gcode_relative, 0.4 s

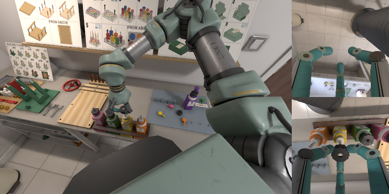R 409 -59 245, 0 1 -100, 93 36 0, 33, tips 0 -24 146, 21 12 146, -22 12 145. L 269 426 584, 0 0 -100, 5 -100 0, 40, tips 0 28 146, 24 -14 146, -24 -14 146. Head -25 50. Camera 94 -31 693, 58 -28 -77, -43 -90 0

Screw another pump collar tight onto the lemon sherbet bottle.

T1 G91 G1 X-0.1 Y0.4 Z-4.2 A0.0 B0.0 C0.0 S17.6
T2 G91 G1 X0.0 Y0.0 Z0.0 A0.0 B0.0 C0.0 S39.9
